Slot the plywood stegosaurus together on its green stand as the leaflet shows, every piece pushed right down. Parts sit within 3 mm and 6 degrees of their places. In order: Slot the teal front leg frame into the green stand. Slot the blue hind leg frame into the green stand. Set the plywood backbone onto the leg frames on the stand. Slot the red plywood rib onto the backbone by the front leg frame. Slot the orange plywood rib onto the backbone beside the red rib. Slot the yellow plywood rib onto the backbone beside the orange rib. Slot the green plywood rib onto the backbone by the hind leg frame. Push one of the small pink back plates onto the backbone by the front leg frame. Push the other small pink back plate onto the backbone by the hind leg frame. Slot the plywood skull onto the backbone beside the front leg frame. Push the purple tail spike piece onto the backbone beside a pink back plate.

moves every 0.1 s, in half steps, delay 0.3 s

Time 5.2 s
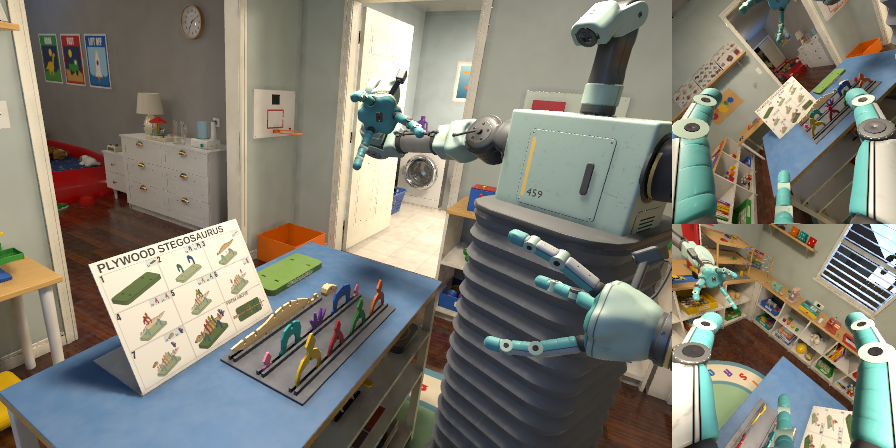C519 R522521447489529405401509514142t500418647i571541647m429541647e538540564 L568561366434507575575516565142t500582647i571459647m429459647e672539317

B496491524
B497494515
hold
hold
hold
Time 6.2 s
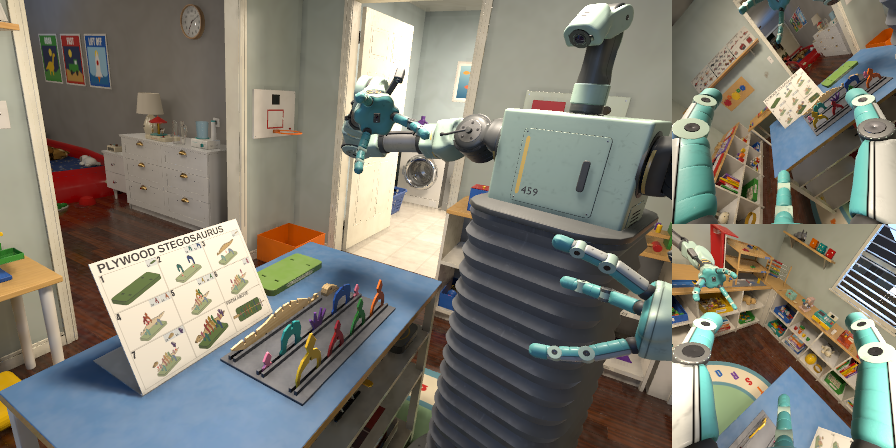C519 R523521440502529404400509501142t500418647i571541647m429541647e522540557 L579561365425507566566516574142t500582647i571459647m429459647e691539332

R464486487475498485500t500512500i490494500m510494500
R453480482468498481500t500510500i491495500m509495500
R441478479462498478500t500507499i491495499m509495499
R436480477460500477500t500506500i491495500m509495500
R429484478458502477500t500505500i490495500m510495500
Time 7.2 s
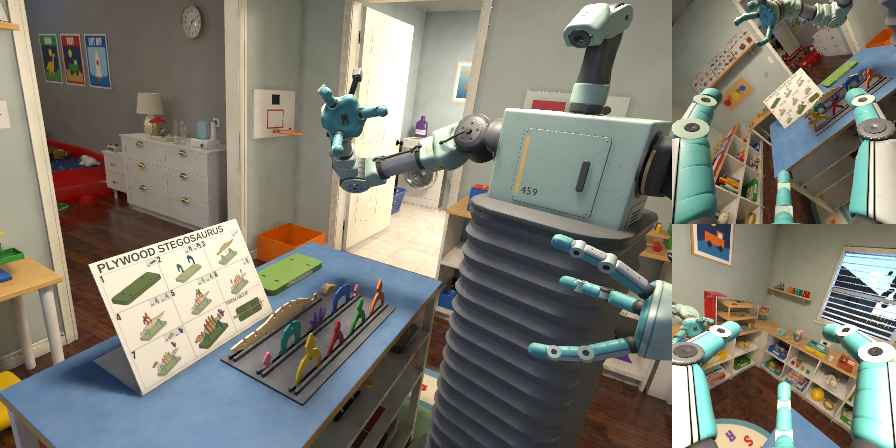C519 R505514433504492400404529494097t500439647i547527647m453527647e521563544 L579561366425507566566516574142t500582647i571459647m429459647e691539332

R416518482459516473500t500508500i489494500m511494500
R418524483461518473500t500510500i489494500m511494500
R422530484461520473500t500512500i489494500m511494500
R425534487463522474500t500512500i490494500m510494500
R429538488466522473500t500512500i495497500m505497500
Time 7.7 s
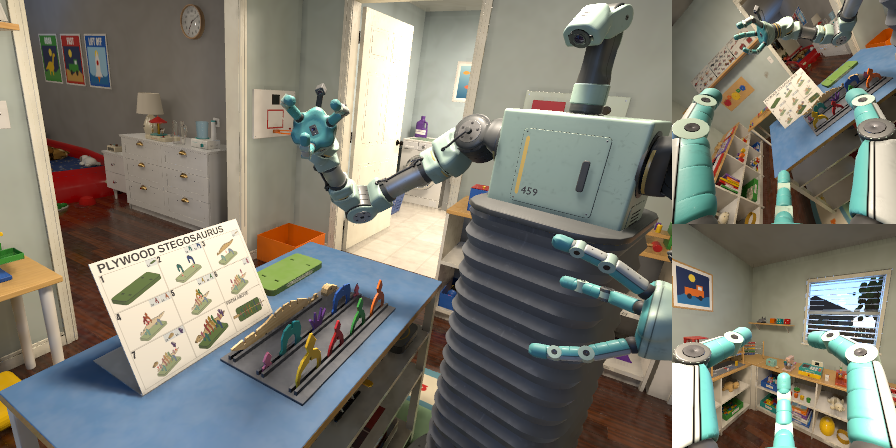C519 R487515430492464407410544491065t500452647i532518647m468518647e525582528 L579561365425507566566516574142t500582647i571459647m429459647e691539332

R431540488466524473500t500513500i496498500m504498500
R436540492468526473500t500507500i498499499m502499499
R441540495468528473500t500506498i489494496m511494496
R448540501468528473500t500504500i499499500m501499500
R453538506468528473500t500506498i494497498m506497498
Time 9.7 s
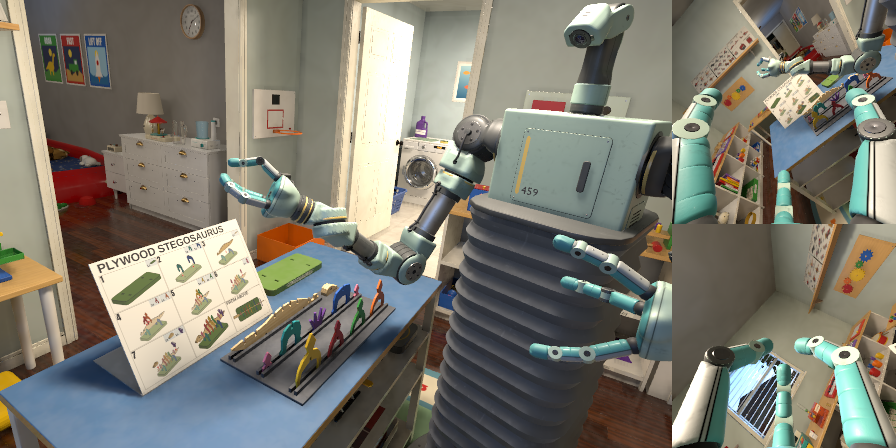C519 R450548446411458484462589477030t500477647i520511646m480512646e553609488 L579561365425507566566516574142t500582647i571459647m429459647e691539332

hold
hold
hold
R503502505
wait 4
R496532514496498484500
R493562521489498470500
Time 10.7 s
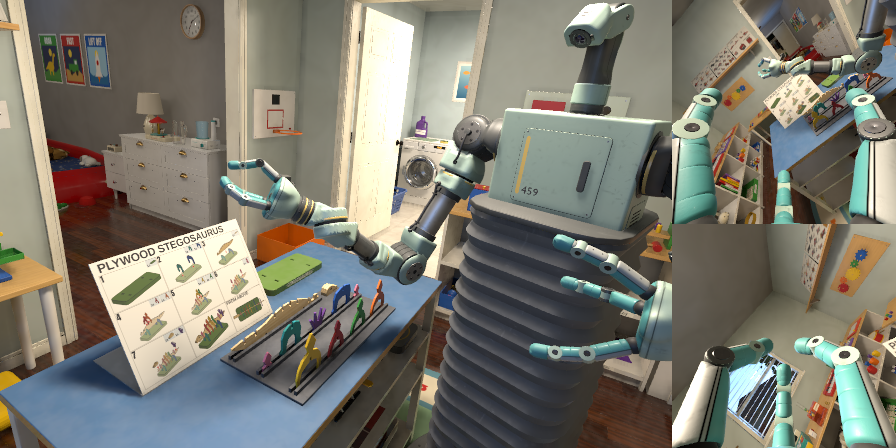C519 R450549447410459484463590476030t500477647i520511646m480512646e554609489 L579561365425507566566516574142t500582647i571459647m429459647e691539332

R493592527486494457500
R497602526485492455500
R502604523487488453500
R507604520487486453500
R514604518487484453500
R518602517485484455500
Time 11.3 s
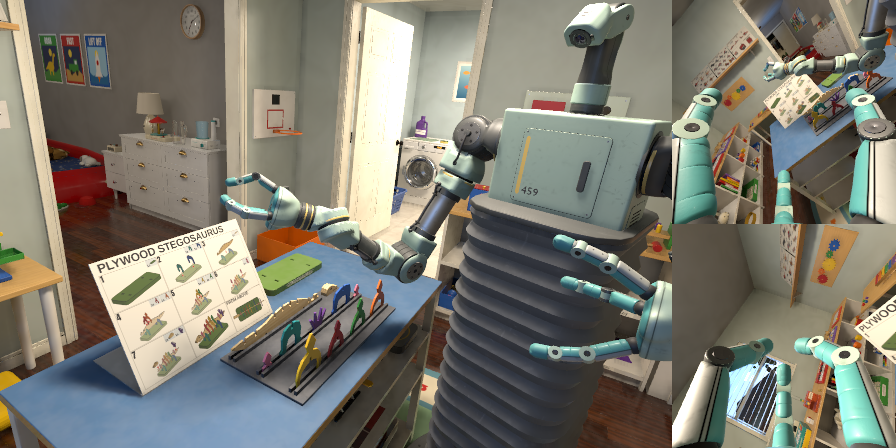C519 R448558449405472484478593471030t500477647i520511646m480511646e556610494 L579561365425507566566516574142t500582647i571459647m429459647e691539332

R525600517484484457500e514502551
R527598517482484456500e513500553
R530592518482482456500e512498557
R534586519480482456500
R538582520480482458500
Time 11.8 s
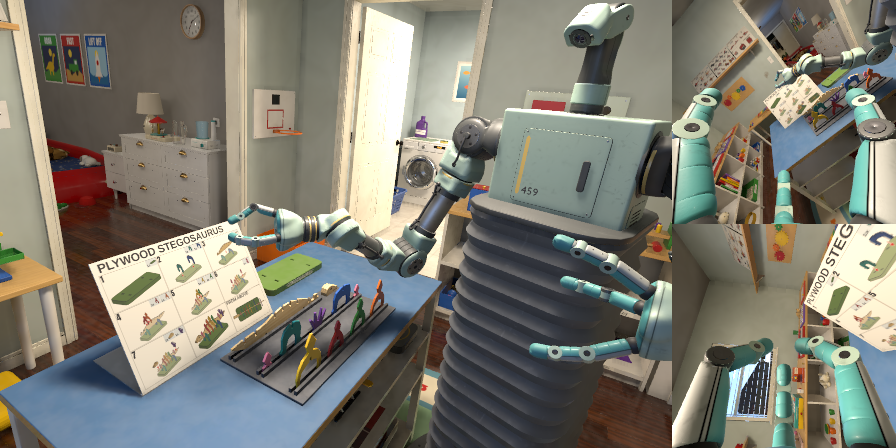C519 R451582453403504475514591460030t500477647i520511646m480512646e559611506 L579561365425507566566516574142t500582647i571459647m429459647e691539332

R542580521478484457500
R544574522478486459500
R546566522476486459500
R550558523476488459500e511486561
R549552525474490458500
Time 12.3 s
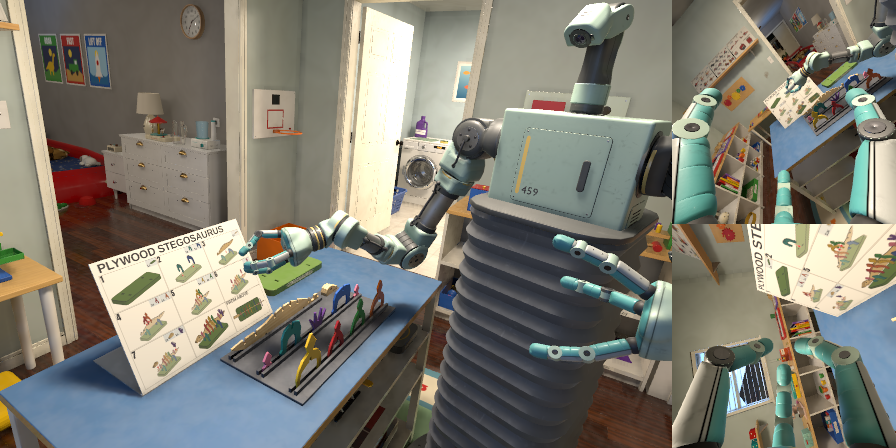C519 R457599455411526463542577453030t500477647i520511646m480512646e562611519 L579561365425507566566516574142t500582647i571459647m429459647e691539332

R552548524474490458500
R554546524474490458500
R558542523476490457500
R560538524478490457500e504470563
R562534524480492456500
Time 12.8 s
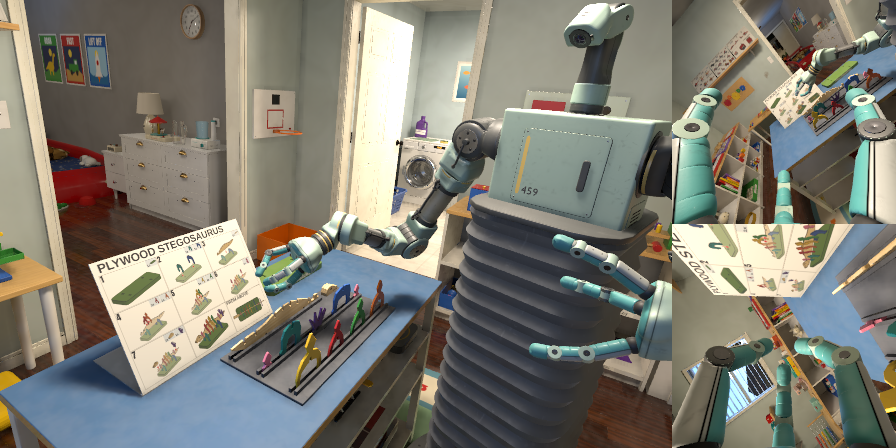C519 R468613460426543448568549445030t500477647i520511646m480512646e565608532 L579561365425507566566516574142t500582647i571459647m429459647e691539332

R562536522480492456500
R559550519484492459500
R549566517486492465500e507480537
R534572511491494477500
R519564507
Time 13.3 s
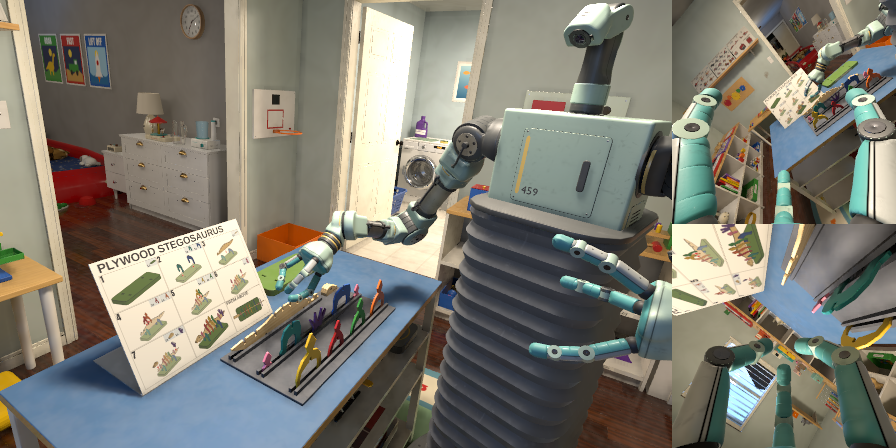C519 R481621464445554436581517444030t500477647i520511646m480512646e567602545 L579561365425507566566516574142t500582647i571459647m429459647e691539332

R508542502497498495500
R503524503
hold
R501504502
hold
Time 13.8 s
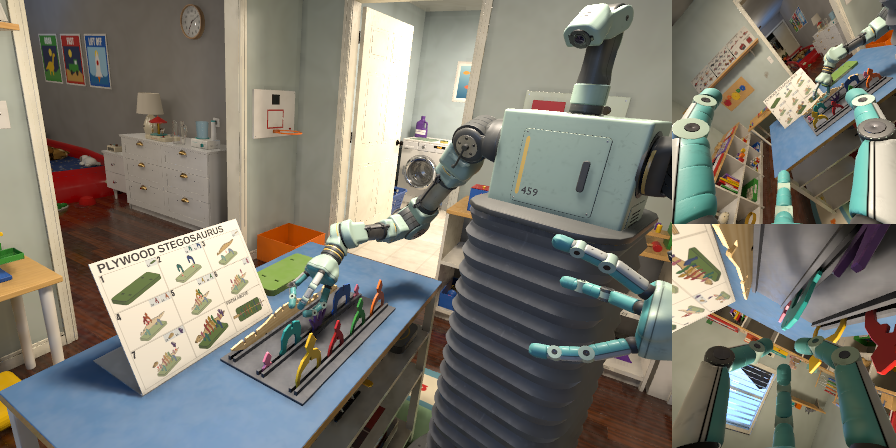C519 R488633466456557431585500447030t500477647i520511646m480512646e570600549 L579561365425507566566516574142t500582647i571459647m429459647e691539332

hold
hold
hold
R500502500
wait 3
R497518497
R492534492
R488552484
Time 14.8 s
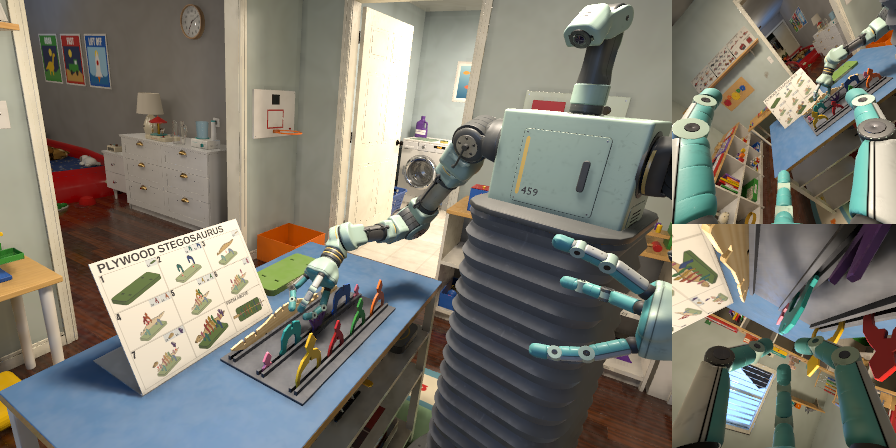C519 R488634465457557431585500447030t500477647i520511646m480512646e569600549 L579561365425507566566516574142t500582647i571459647m429459647e691539332

R486558482499500502500e494522461
R486556482
R489550487
R492532492
hold
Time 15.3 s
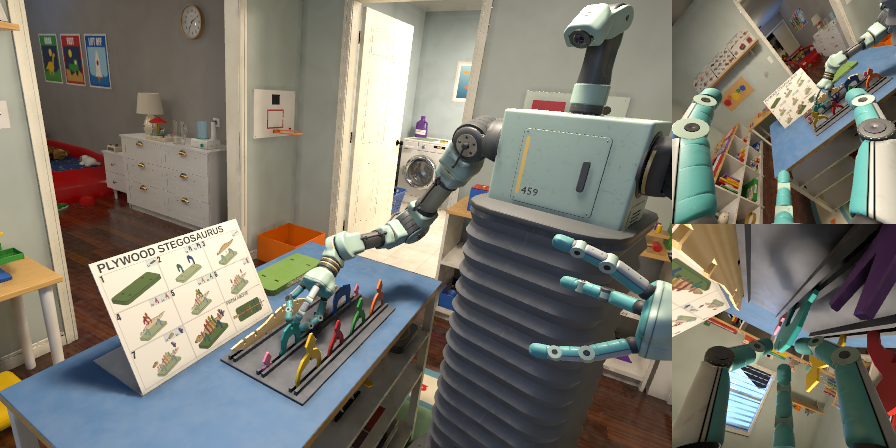C519 R486642463457557430585500447030t500477647i520511646m480512646e568602546 L579561365425507566566516574142t500582647i571459647m429459647e691539332

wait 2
R501502502
hold
Rt500506500i496498500m504498500
hold
Rt500506500i496498500m504498500
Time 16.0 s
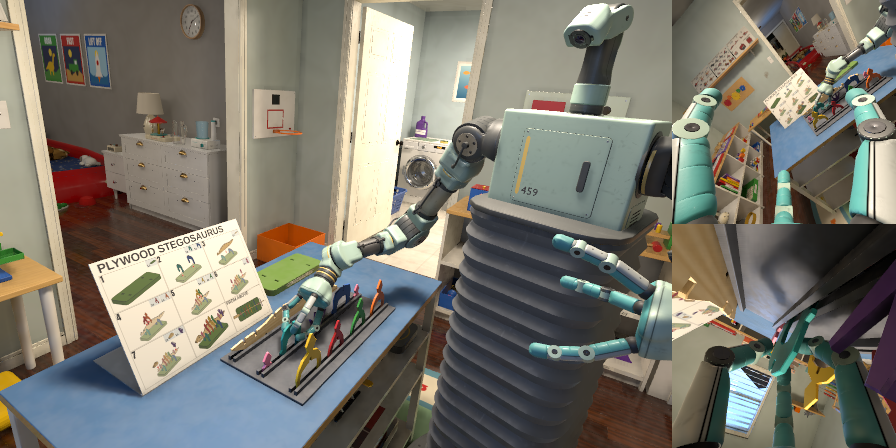C519 R484647461456557430585500447030t500477647i520511646m480512646e568604542 L579561365425507566566516574142t500582647i571459647m429459647e691539332

Rt500506500i496498500m504498500
Rt500506500i496498500m504498500
Rt500506500i496498500m504498500
Rt500506500i496498500m504497500
Rt500500499i500499500m504497500
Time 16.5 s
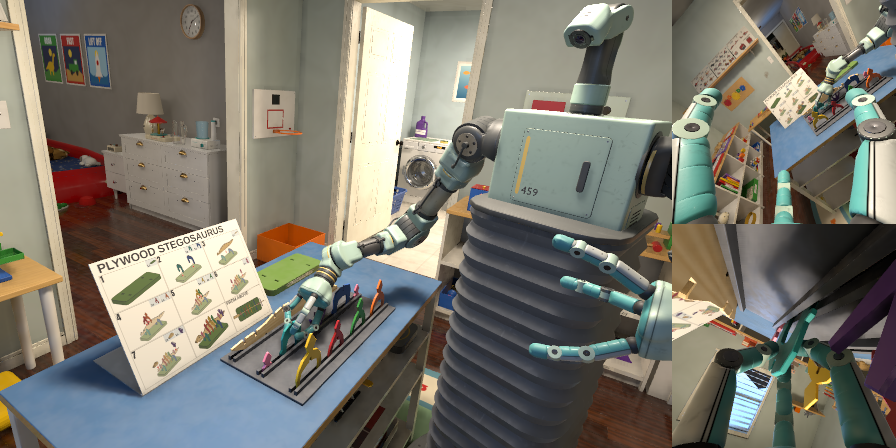C519 R484647461456557430585500447017t500486647i515509647m485509647e568604542 L579561365425507566566516574142t500582647i571459647m429459647e691539332

Rm505496500
Rt500500499m506496499
Rm506496499
Ri499500500m502498499
Rt500510495i489494494m511492493
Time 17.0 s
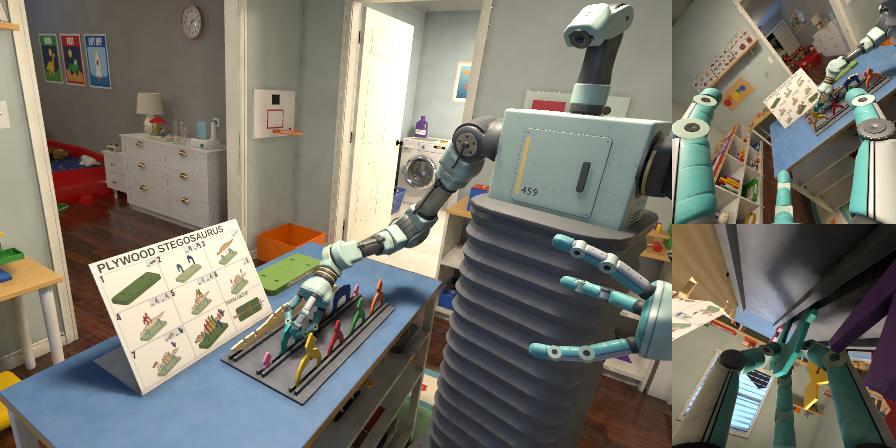C519 R484647461456557430585500447011t500487647i513507647m490507648e568604542 L579561365425507566566516574142t500582647i571459647m429459647e691539332

Rt500519489i478488486m520486484
Rt500524484i475485480m526483477
Ri480486484m523483479
R501490502t500523486i478486483m522483480
R501468502m522482480
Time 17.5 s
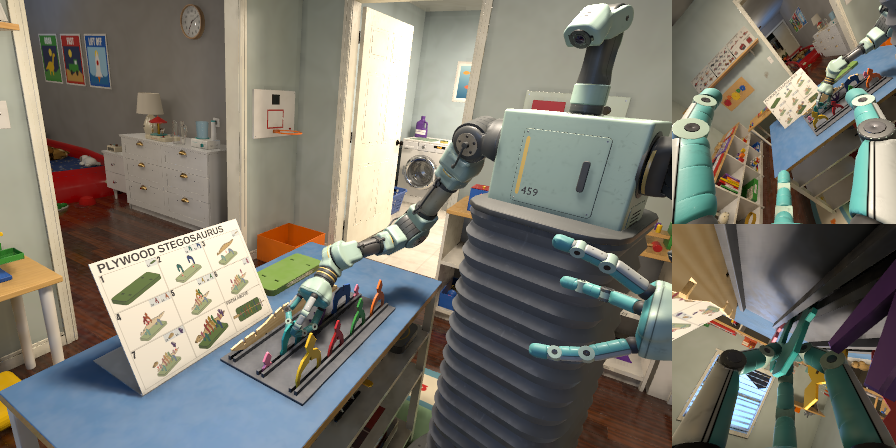C519 R484647461456557430585500447002t500489646i507505644m495505645e568604542 L579561365425507566566516574142t500582647i571459647m429459647e691539332

R502446515500506500500
R503432536500516500500e524494521
R506434564500528500500e550500521
R510446587500538500500e575508515
R511458602500546500500
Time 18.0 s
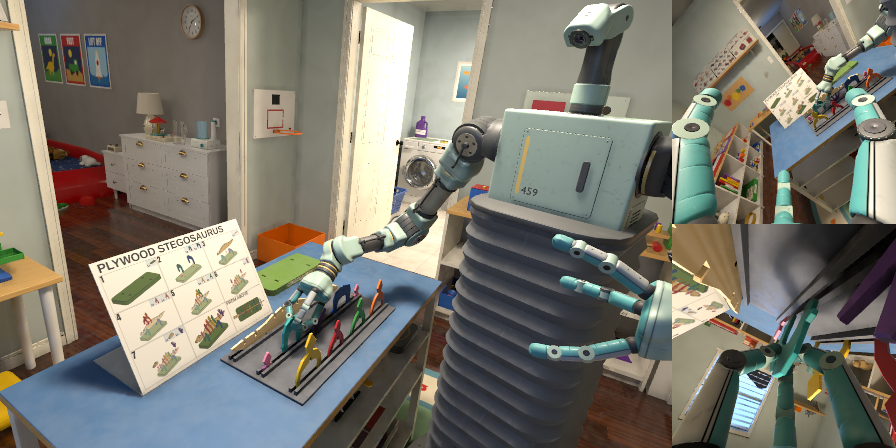C519 R484643462456557431585500447001t500489646i506505644m496505645e568603543 L579561365425507566566516574142t500582647i571459647m429459647e691539332

R511466608498550499500m521482481
R509470610500552500500
R506472611500552500500e578518479
R503476608500552500500e566522468
R497480607500552500500e554522460
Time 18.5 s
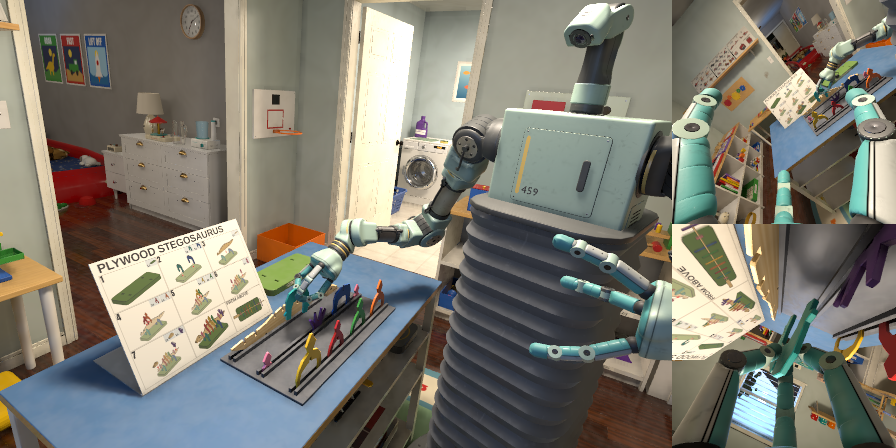C519 R486631481438557446566500425001t500489646i506505644m495505645e582604546 L579561366425507566566516574142t500582647i571459647m429459647e691539332

R490488603500550500500t501523486m521481481e539524454
R482494603499550502500
R476504601500552500500
R471510598500552500500t500522486m525484478
R463518596500552500500
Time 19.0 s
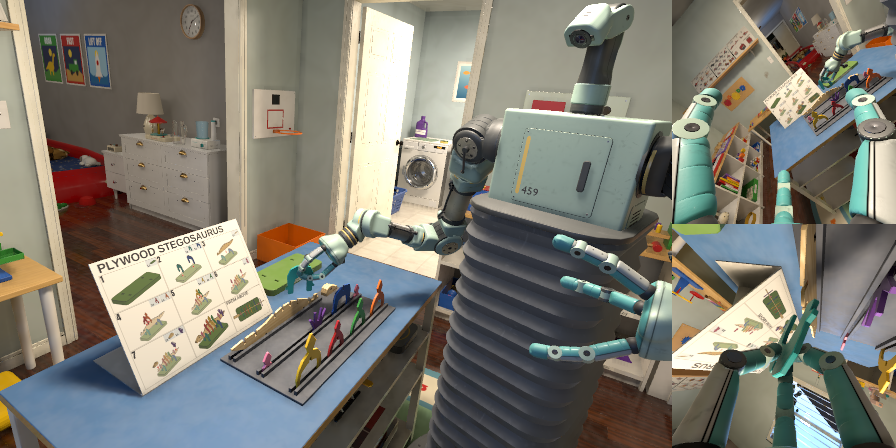C519 R485626503423557471535500406001t500489646i506505644m495505645e595608541 L579561365425507566566516574142t500582647i571459647m429459647e691539332

R455524594500552500500e465526427
R447530592500552500500e450526421
R440536588500552500500i479486482e436522419
R436542587500550500500e425516423
R432546586500550500500e414508426
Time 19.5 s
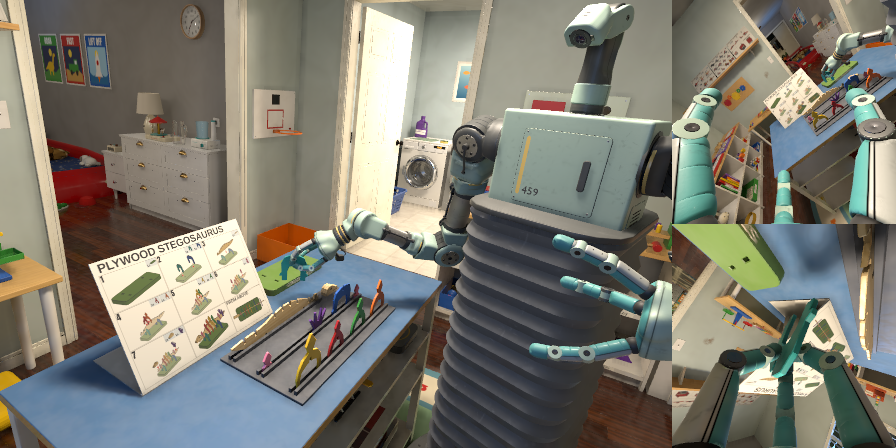C519 R479628522418557497503500400001t500489646i506505644m496505645e595613530 L579561365425507566566516574142t500582647i571459647m429459647e691539332

R433544584502550501500e408502433
R436542580502548501500e404494440
R445536568502542501500
R457530555500532500500
R470520536500522500500
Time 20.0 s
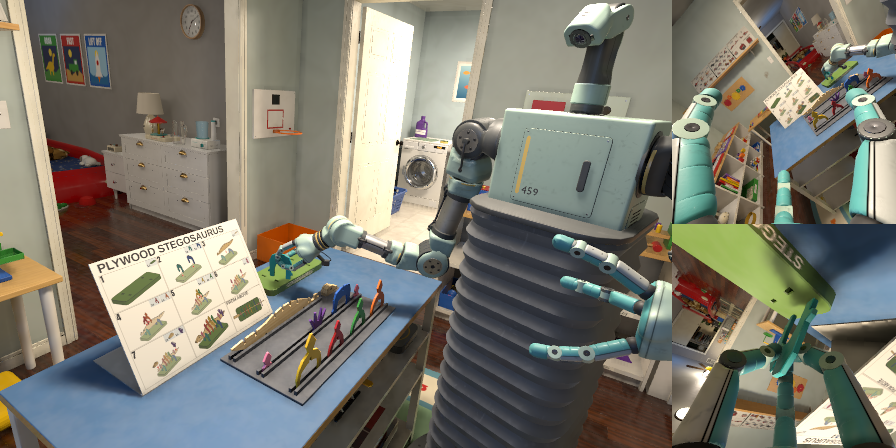C519 R465637542423557529465499406001t500489646i506505644m496505645e580616515 L579561365425507566566516574142t500582647i571459647m429459647e691539332

R482510522
R494504509500506500500
hold
hold
hold
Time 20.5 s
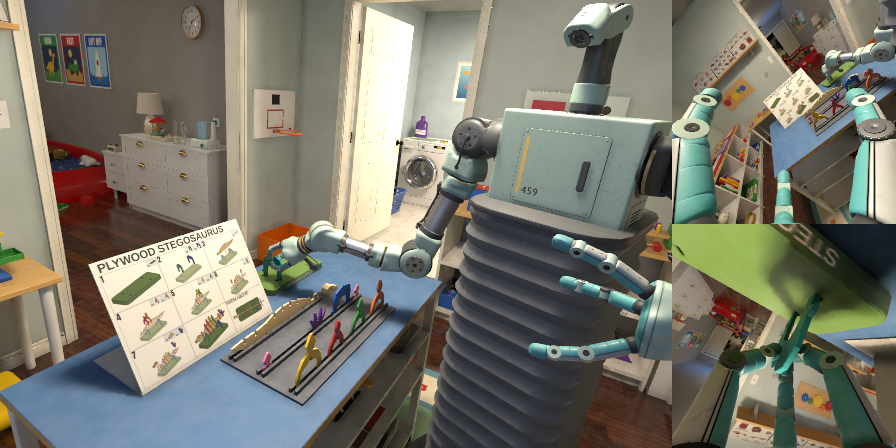C519 R457641552430557543448500415001t500489646i506505644m496505645e567614509 L579561365425507566566516574142t500582647i571459647m429459647e691539332

R496500501500504500500
R492500498500508500500
R492506498
R494516498500506500500
R498526501
R499528502
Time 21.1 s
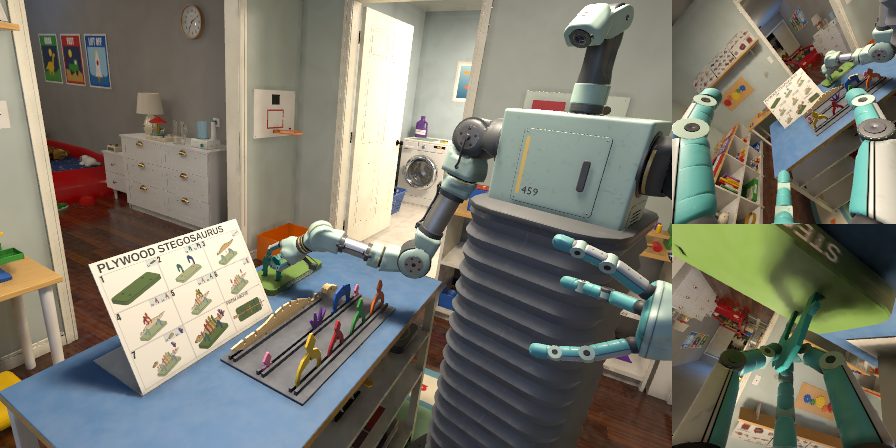C519 R457641552431557544446500416001t500489646i506505644m496505645e565613508 L579561365425507566566516574142t500582647i571459647m429459647e691539332

R501524502
hold
R502512501i479486483
hold
hold
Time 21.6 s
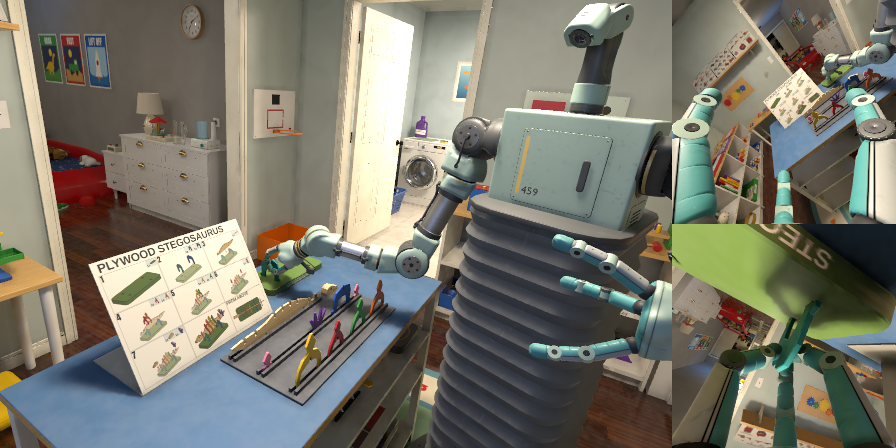C519 R456644552432557546444500417001t500489646i506505643m496505645e564613506 L579561365425507566566516574142t500582647i571459647m429459647e691539332

hold
R501508502t500517490i484489488m519487485
R501506502t500506497i494496497m507495496
Rt500499500i501500500m499500500
Rt500498500i502501500m498501500
Rt500497500i502501500m498501500
Rt500497499i503502499m497502499
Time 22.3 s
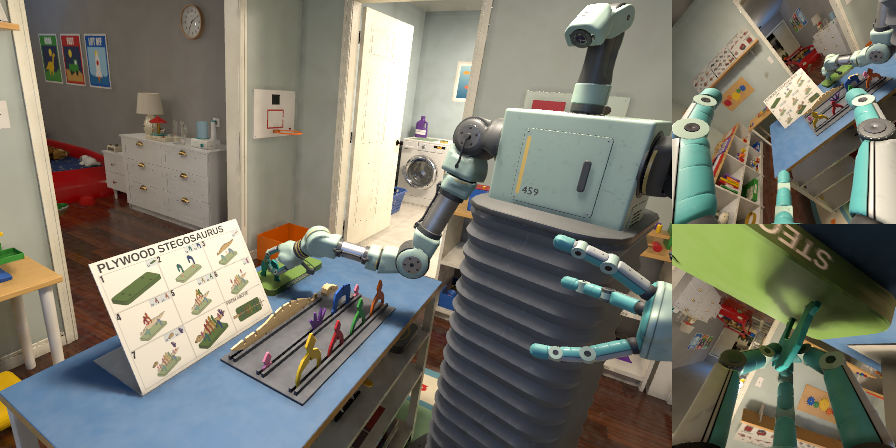C519 R456644551432557546444500417002t500488646i506505644m495505645e564613506 L579561365425507566566516574142t500582647i571459647m429459647e691539332

Rt500493500i506503501m492504500
Rt500496500i507503502m491503501
Ri506502502
Ri504501502m496501501
R505492497
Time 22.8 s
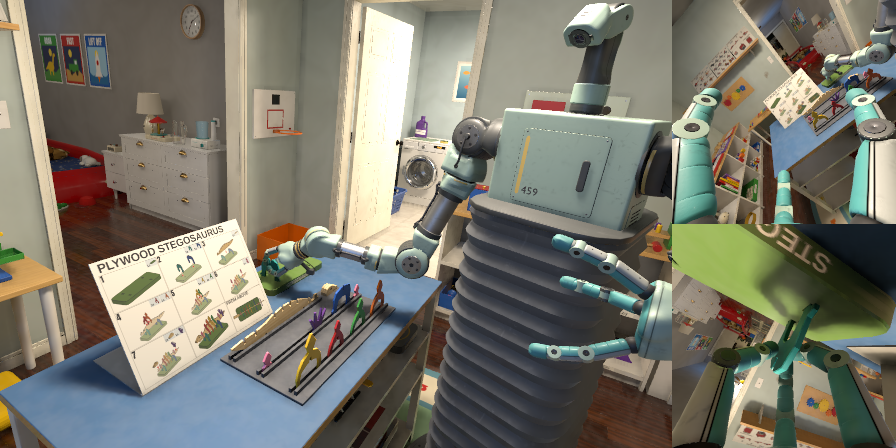C519 R456645552432557546444500417012t500483646i510508644m490508645e564613506 L579561365425507566566516574142t500582647i571459647m429459647e691539332

R512474493i502500501
R528454487498492499500i501500500m499500500
R545442479498482499500
R558446476501470498500
R565464471501460498500t500499500
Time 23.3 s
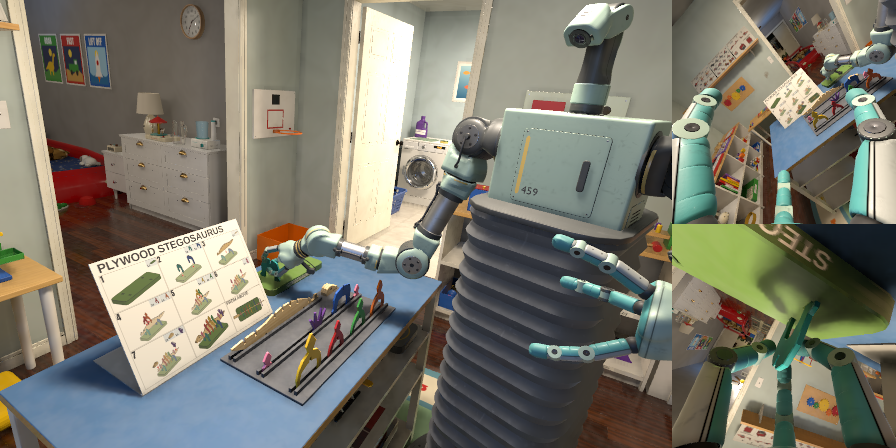C519 R457644551432557546444500417023t500481646i517510647m483510647e564613506 L579561365425507566566516574142t500582647i571459647m429459647e691539332

R567482474501454498500
R567492474501452498500
R564494475501450498500e589488595
R563496473501450498500e584478600
R563496473501450498500
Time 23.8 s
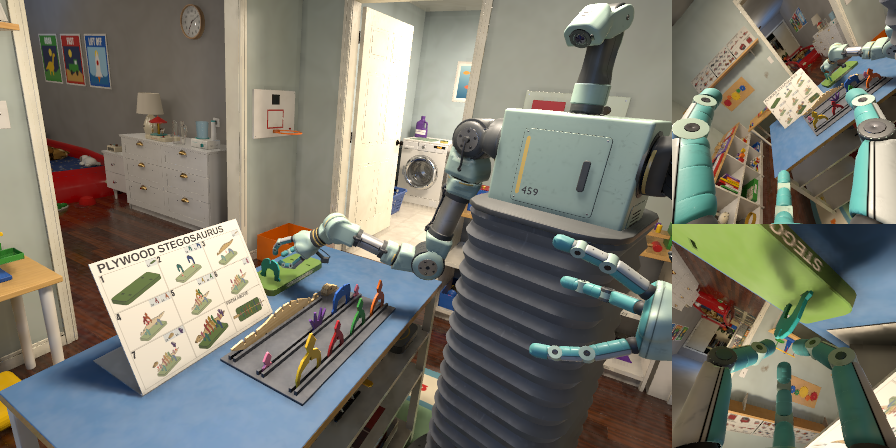C519 R467634545425558532461500408024t500480646i517510646m483510647e578616513 L579561365425507566566516574142t500582647i571459647m429459647e691539332

R565496473501450496500
R564496475501450496500
R564496475499450496500
R564496475499450498500e551430608
R562496475499452498500e543424604
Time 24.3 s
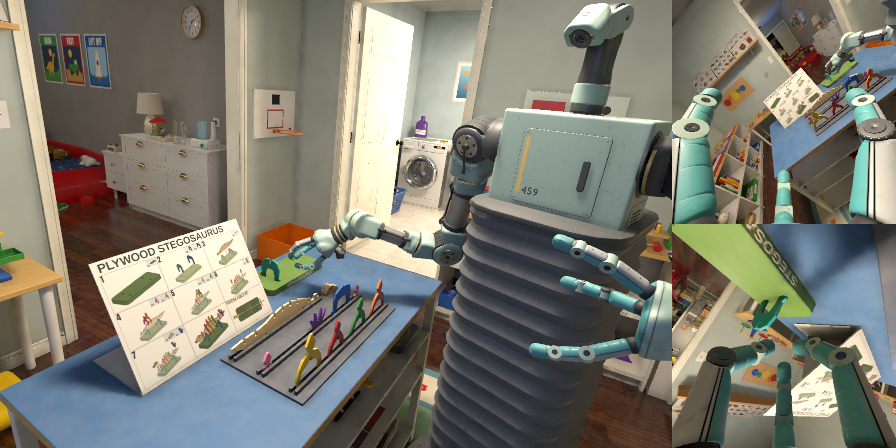C519 R480633539420559506494502400024t500480646i517510646m483510647e596611533 L579561365425507566566516574142t500582647i571459647m429459647e691539332

R562494475501452498500e534418600
R562494475501452498500e523410601
R564496475501450498500e514406597
R562496475499450498500
R562496475499450496500e495406581
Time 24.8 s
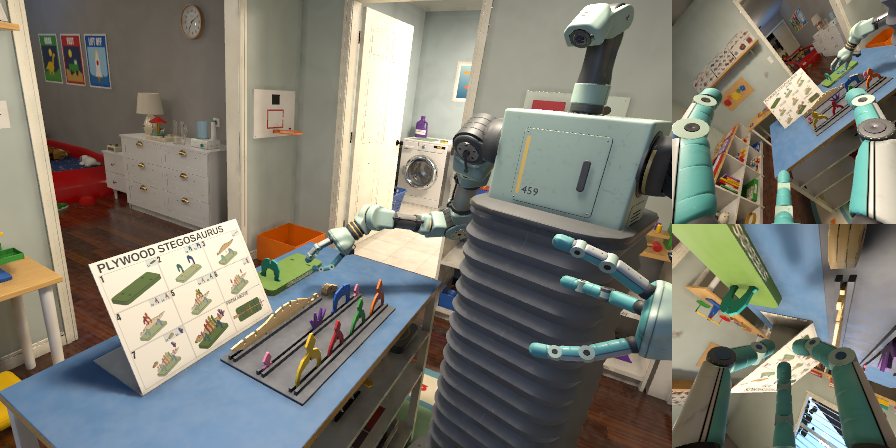C519 R493631532424561479528502404024t500480646i517510646m483510647e607597555 L579561365425507566566516574142t500582647i571459647m429459647e691539332

R560494474499452496500e494422563
R562496475501452496500e498444541
R561494472501452498500e502464525
R561498472501452498500e503482511
R556504475499454498500e504500499
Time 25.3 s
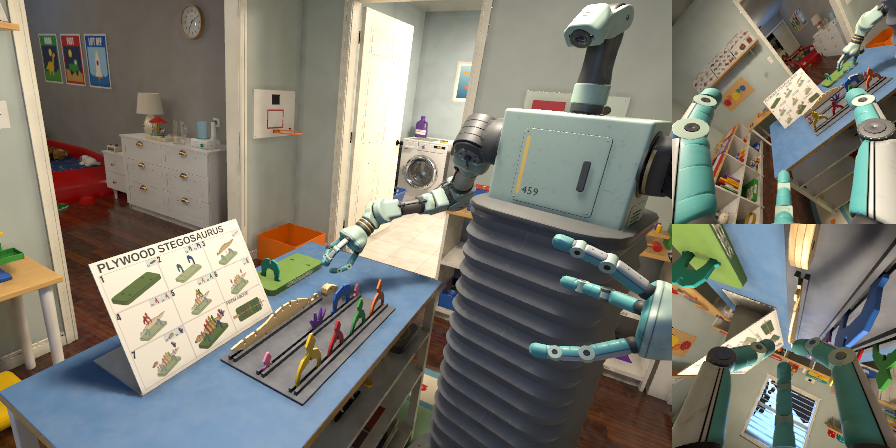C519 R505630527435563457557501418024t500480646i517510646m483510647e609579572 L579561366425507566566516574142t500582647i571459647m429459647e691539332

R544518480499462498500e503514490
R530534487498474499500
R516538494500486500500
R507530498
hold
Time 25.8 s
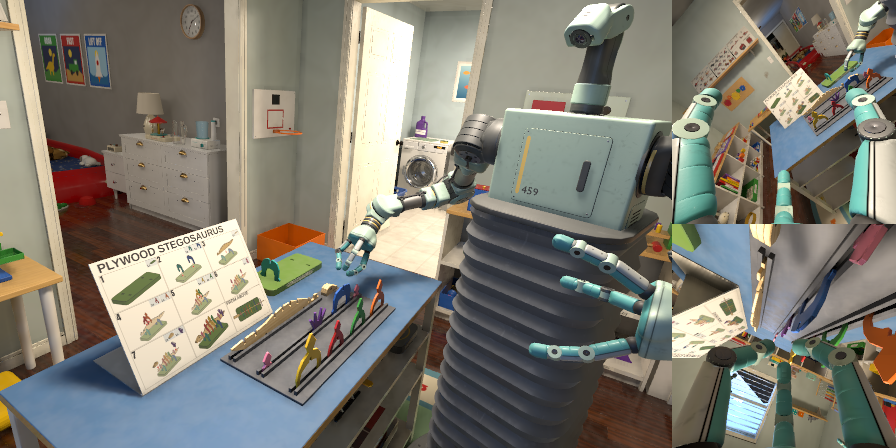C519 R518630520456564437582500442024t500480646i517510646m483510647e610576574 L579561365425507566566516574142t500582647i571459647m429459647e691539332

hold
hold
hold
R500516494
R497532487
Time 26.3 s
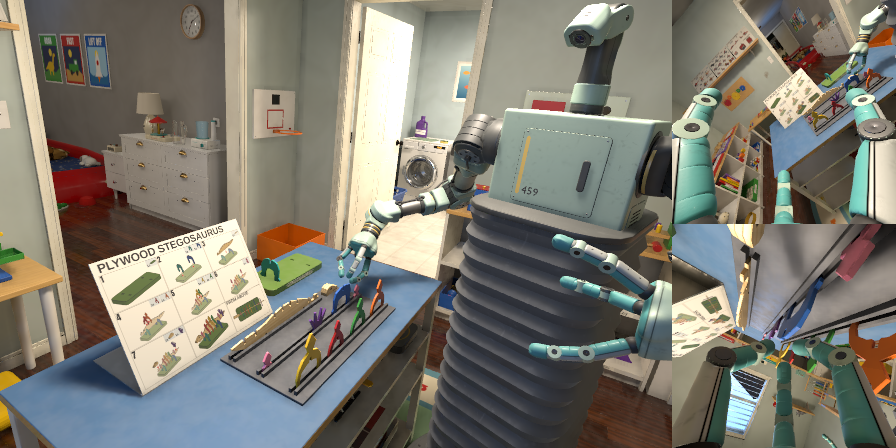C519 R520635519460564435585500447024t500480646i517510646m483510647e610579572 L579561365425507566566516574142t500582647i571459647m429459647e691539332

R493552480
R491560479
R488558482
R490550489
R493532494
hold
